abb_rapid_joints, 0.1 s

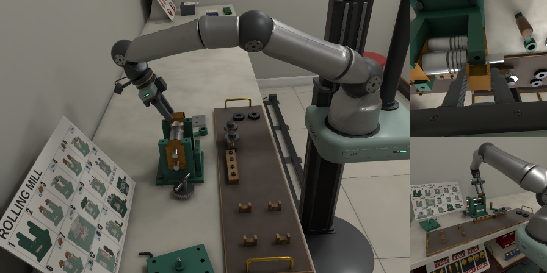R joints 72 57 -39 58 26 100 -16, 39 -577 182, 0 43 -90, -100 0 0, 33. Torso joints 513. Base. Camera 973 -439 718, -83 -3 -56, 1 100 -7
MoveAbsJ [72.4,56.9,-39.4,58.0,26.4,99.7,-16.0], vmax, fine, tool0;
g_MoveTo 33.0;
Set_torso [512.5];
Set_base [0.0,0.0,0.0];

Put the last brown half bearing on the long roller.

MoveAbsJ [71.9,57.8,-40.5,58.3,27.5,99.3,-16.6], vmax, fine, tool0;
g_MoveTo 22.7;
Set_base [-0.2,0.0,0.0];
